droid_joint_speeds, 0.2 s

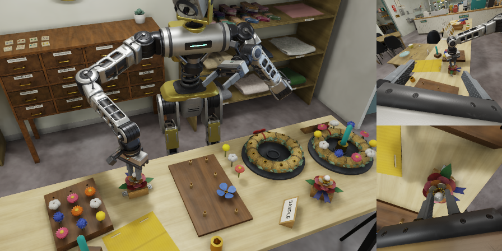R joints 72 57 -87 86 81 -78 -105, 473 -344 93, -1 -1 -100, -72 -69 1, 27. L joints 44 27 -31 138 -124 69 -7, 387 -12 391, 47 -83 -29, -86 -36 -37, 110. Torso joints 466. Base. Camera 1310 -348 975, -76 19 -62, 24 97 0

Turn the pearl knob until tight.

[-0.02, 0.02, 0.01, 0.03, -0.03, 0.01, -2.01, 0.76, 0.00, 0.00, 0.00, 0.00, -0.01, 0.00, 0.00, 0.00, 0.002, 0.000, 0.000, 0.00]
